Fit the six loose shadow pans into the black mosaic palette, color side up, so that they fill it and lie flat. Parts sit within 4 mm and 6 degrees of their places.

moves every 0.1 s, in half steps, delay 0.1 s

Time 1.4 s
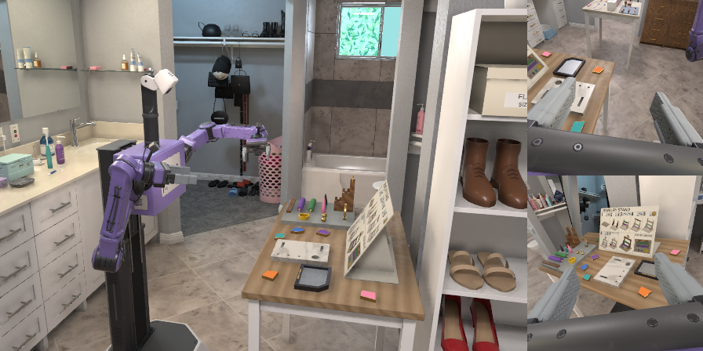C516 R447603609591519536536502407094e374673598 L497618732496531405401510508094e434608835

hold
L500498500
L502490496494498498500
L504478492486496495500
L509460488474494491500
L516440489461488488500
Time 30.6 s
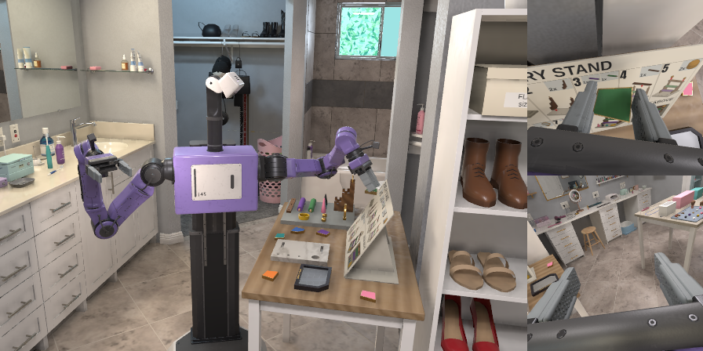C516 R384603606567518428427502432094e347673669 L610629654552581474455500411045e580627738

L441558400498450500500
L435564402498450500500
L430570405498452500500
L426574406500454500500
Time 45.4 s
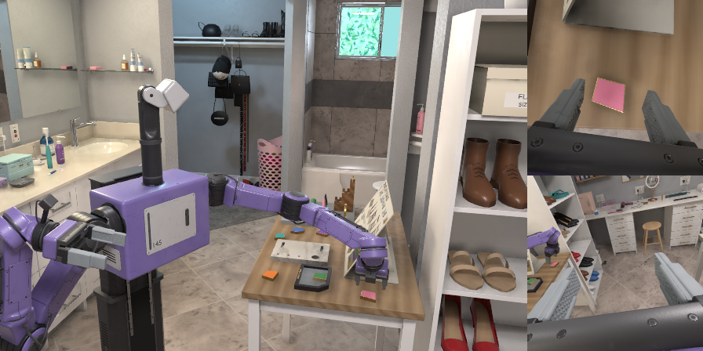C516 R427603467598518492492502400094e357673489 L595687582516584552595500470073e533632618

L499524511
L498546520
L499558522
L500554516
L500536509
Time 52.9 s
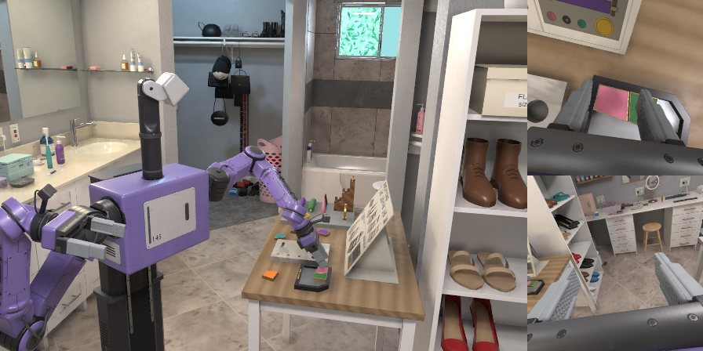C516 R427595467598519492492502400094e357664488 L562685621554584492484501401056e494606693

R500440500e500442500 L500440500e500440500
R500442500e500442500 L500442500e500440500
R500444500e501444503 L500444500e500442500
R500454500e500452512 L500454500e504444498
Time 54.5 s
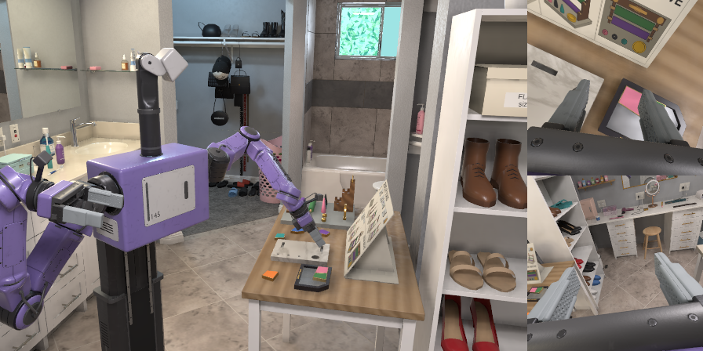C516 R427580467598518492492502400094e357651489 L558672637556582507513500401062e485589696

L492510622502448497500
L500508622503448495500
L500508622503448495500
L489510620503448495500
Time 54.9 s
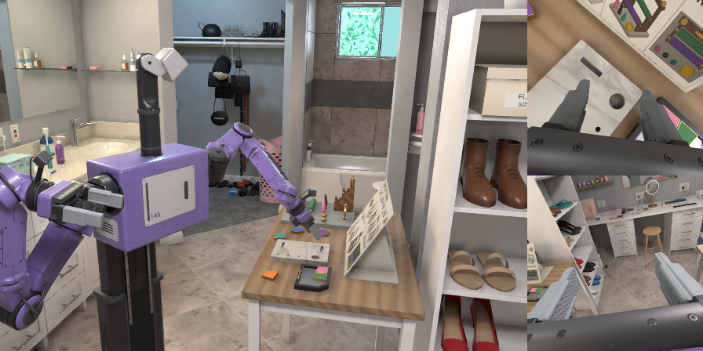C516 R427580467598518492492502400094e357651489 L557673656554581523540500408062e479586698

L475510617503450495500e465488505
L452510608503448495500e460484505
L432510599504448498500e459480504
L418510587504448498500e460482502
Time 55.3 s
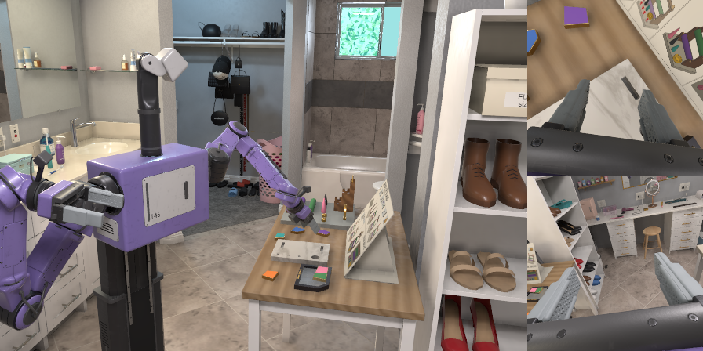C516 R427580467598519492492502400094e357651489 L552675674548579538563499423062e473584699

L409514579504448498500
L408522577505448496500
L412530578505448496500
L420538579505450499500
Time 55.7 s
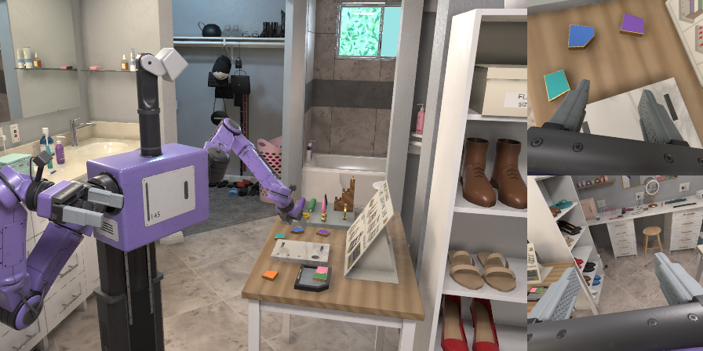C516 R427580467598518492492502400094e357651489 L539677686536578552582499443062e467583699

R500500500 L433544577505450499500e503508502
L448544567504448500500
L460538553505450499500
L476526535504464500500
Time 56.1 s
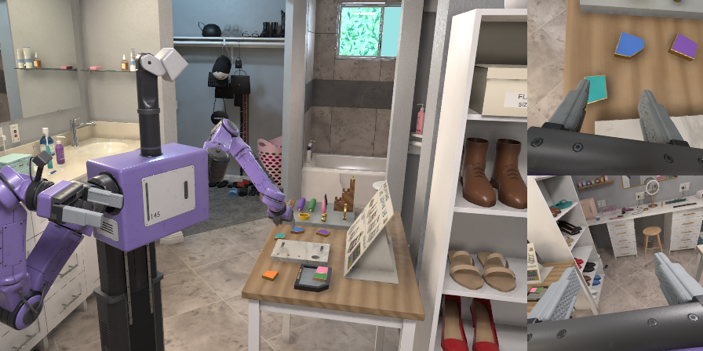C516 R427580467598518492492502400094e357650490 L528684698522576562595499468062e468585699

L485514519
hold
hold
hold
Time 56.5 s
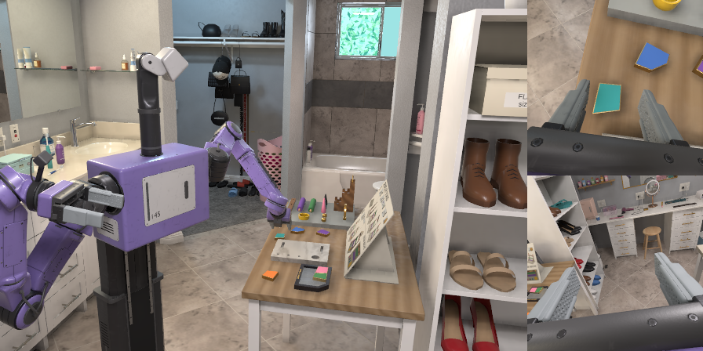C516 R427580467598518492492502400094e357650490 L526686701514575565598500479062e470586699

hold
L499524511500498500500
L498546520
L498556520
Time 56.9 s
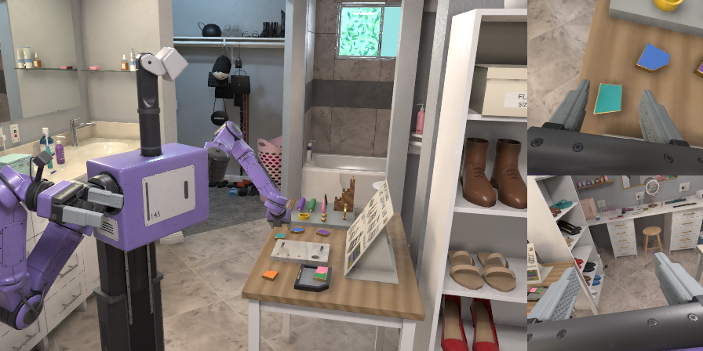C516 R427580467598518492492502400094e357650490 L526688702513575565598500480062e471587700

L499552513
L499536506
hold
hold
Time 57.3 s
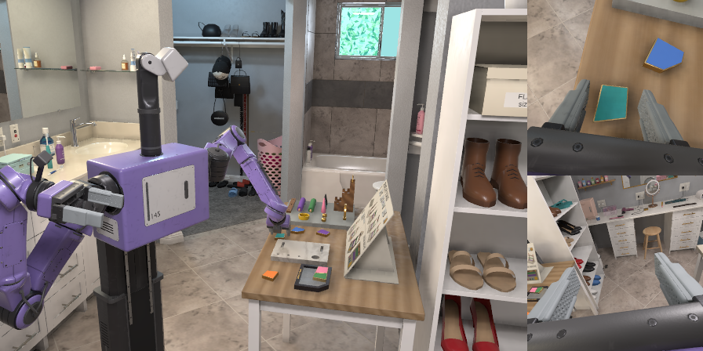C516 R427580467598519492492502400094e357650490 L526695704513575565598500480062e474590699

hold
hold
hold
L500500500500500500470
hold
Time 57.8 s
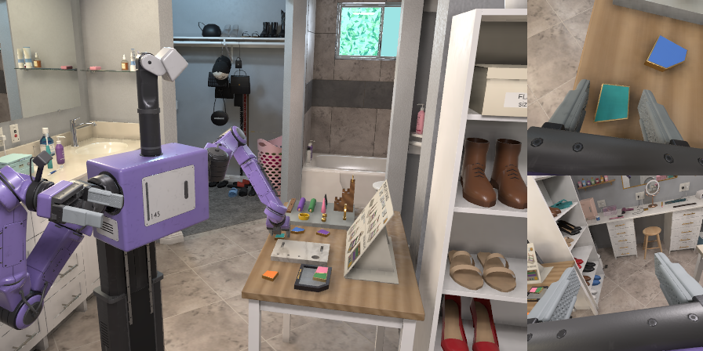C516 R427580467598518492492502400094e357650490 L525696704513575565598500480062e474591699

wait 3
L500500500500500500493
hold
hold
L500486500
L500472500500502500500
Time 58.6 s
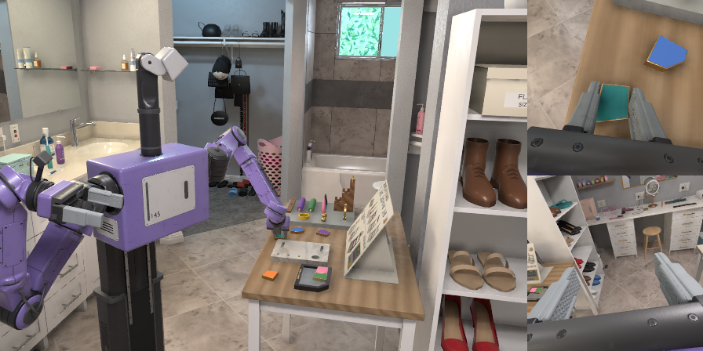C516 R427580467598518492492502400094e357650490 L525696704513575565598500480038e474590699

L503460499500516500500
L506456497500532500500
L512452491500544500500e448454498
L517448482500550500500
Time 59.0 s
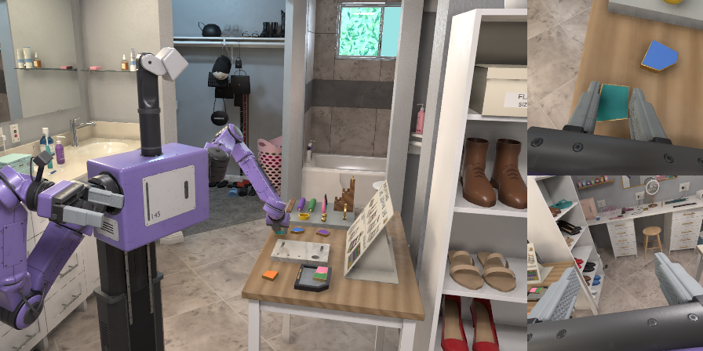C516 R427580467598518492492502400094e357650490 L526690704519575563596500471038e467586700

L523448472500554500500
L530448460500554500500
L533456450500556500500
L537462443501554498500
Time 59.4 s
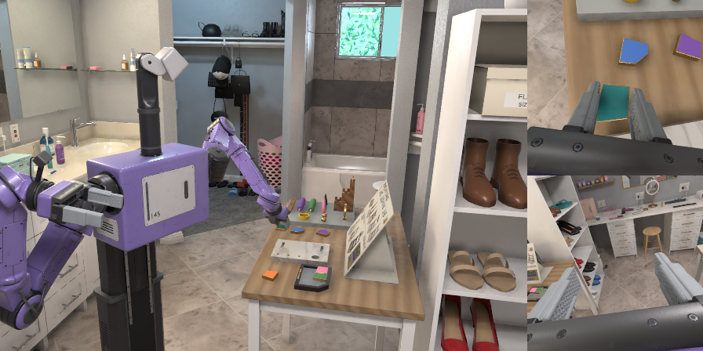C516 R427580467598518492492502400094e357650490 L530682699536575556584500446038e460579699

L539472439501554498500e482474495
L541478436501554498500
L541484431500556500500
L541488431500556500500
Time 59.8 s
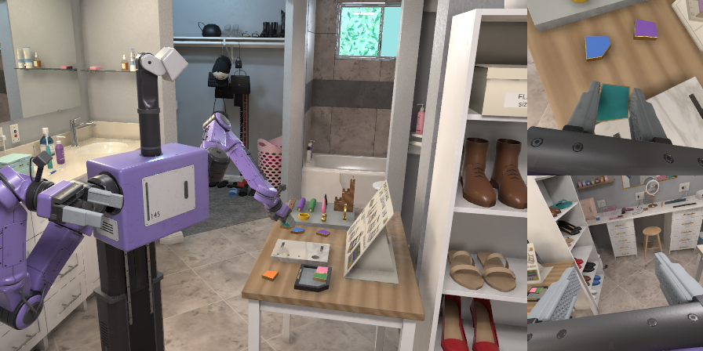C516 R427580467598518492492502400094e357651490 L536678690551575543565500424038e458576698

L540492430498554499500
L540496430498554499500
L539498428498554499500e516494500
L537500427500554500500
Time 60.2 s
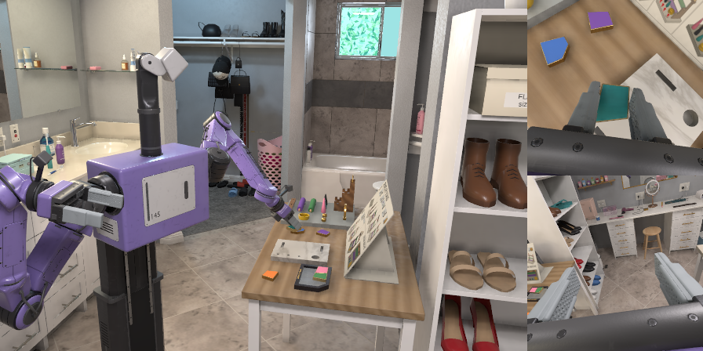C516 R427580467598518492492502400094e357650490 L542677679561575526540500408038e459576697

L533500427500556500500
L531500426500556500500
L527498424500556500500
L523498423500554500500
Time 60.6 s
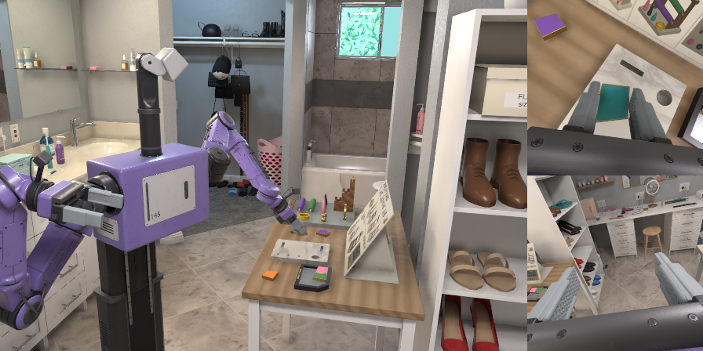C516 R427580467598518492492502400094e357651490 L547677668566575507511500401038e463575697

L520498421500554500500
L517500422500554500500
L515500421498554499500
L511500421498554499500
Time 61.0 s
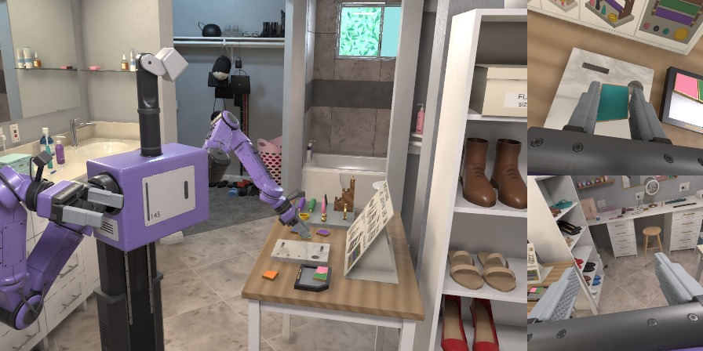C516 R427580467598518492492502400094e357650490 L551676656565575488482500402038e468575697

L506498421498554499500
L502500420500554500500
L499500421500554500500
L497500420500556500500
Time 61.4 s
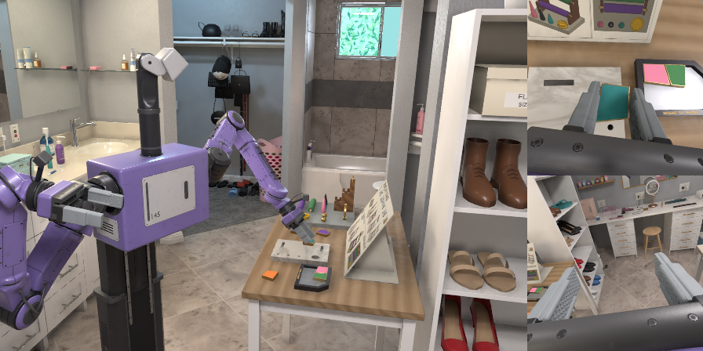C516 R427580467598518492492502400094e357650490 L552677643559575470454500411038e475574696

L494498421500554500500
L492498422500554500500
L487500421500554500500
L485500422500554500500
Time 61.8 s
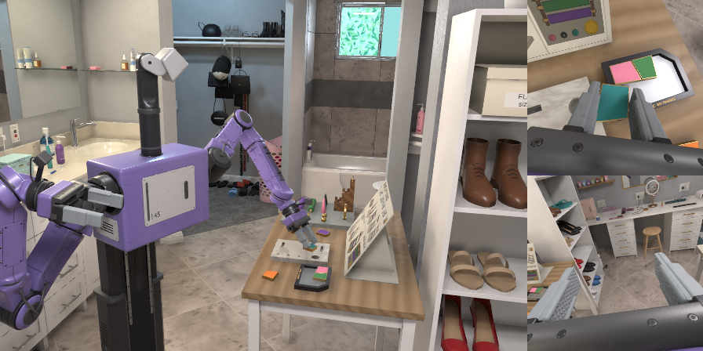C516 R427580467598518492492502400094e357651490 L551676631548575454431500428038e483573693

L485502422500556500500
L484502424500556500500
L481506425499554502500
L481508425499554502500
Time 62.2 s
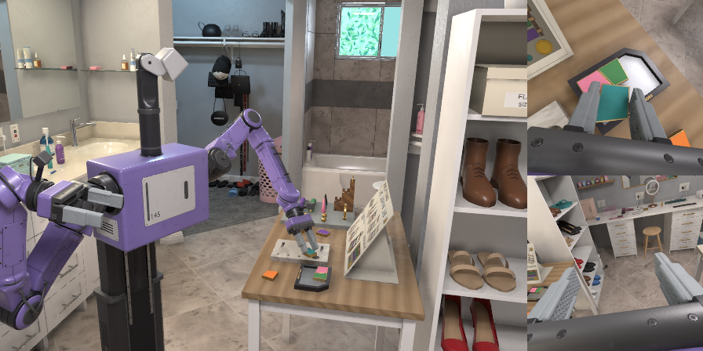C516 R427580467598518492492502400094e357651490 L549677619532575442412501452038e493572688

L482512427498554499500e555524476
L482518430498554499500e554532478
L482524435500554500500e553542480
L482530443500554500500e554552478
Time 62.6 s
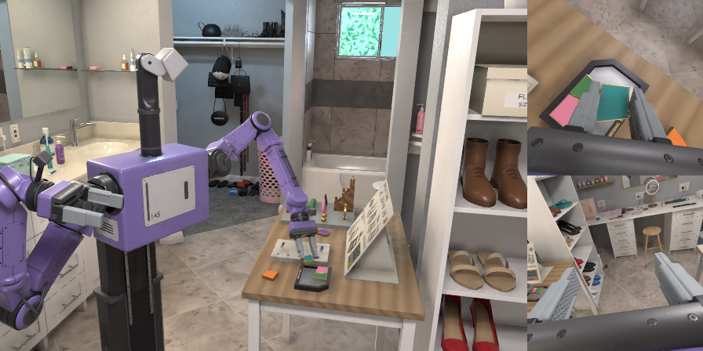C516 R427580467598518492492502400094e357651489 L546679608514574435402500479038e502576684

L485536454500554500500e546560485
L487538467500554500500e532572495
L489538480500554500500e522582501
L490532490500550500500e514578503
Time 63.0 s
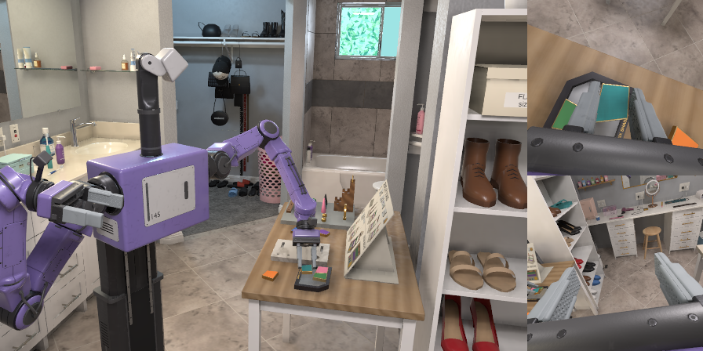C516 R427580467598519492492502400094e357651489 L543684600494574434400500509038e508586683

L493524496500538500500e507560504
hold
L497506501
hold
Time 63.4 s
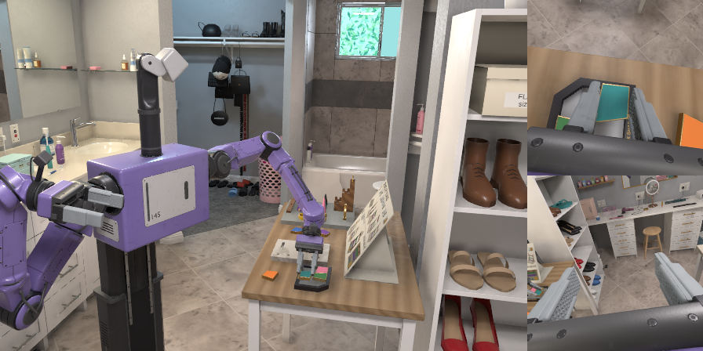C516 R427580467598519492492502400094e357651489 L542688600482574436404500528038e509594683

hold
hold
L500504500
L502508501500502500500
L502512501
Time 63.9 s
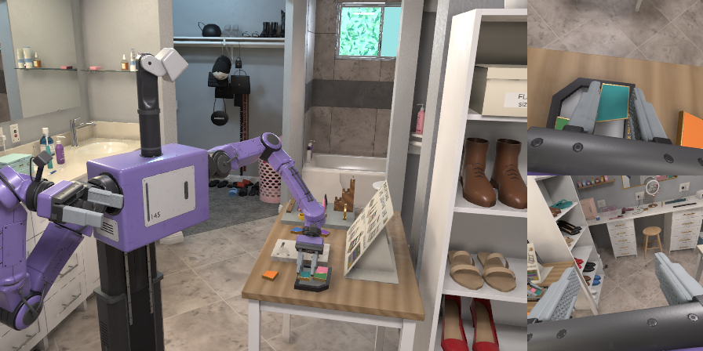C516 R427580467598518492492502400094e357651489 L542688600481574436404500528038e509594683

L502514501
L501512503
L502510504
L501506503
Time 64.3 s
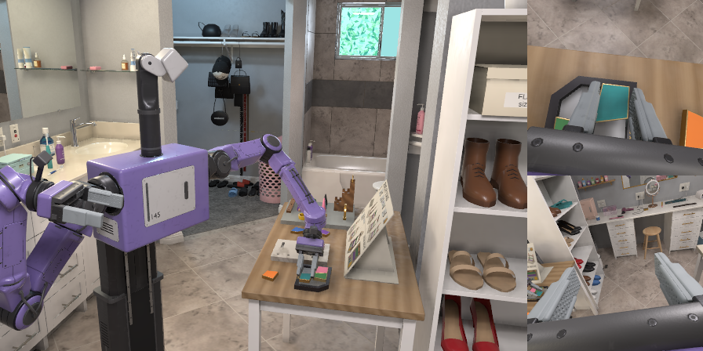C516 R427580467598518492492502400094e357651489 L542690600480574436404500529038e509596683

L499506502
L497510501
L496514500
L497512498
